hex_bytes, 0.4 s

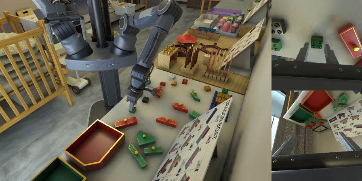R -264 256 641, 17 77 -61, 96 0 27, 110. L -37 651 678, -19 98 9, -40 0 -92, 39. Base. Camera 692, -2 63 78, 100 3 0

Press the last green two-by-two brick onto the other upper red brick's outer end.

8008008008008008000008287FC8D3800800800FF0800800800
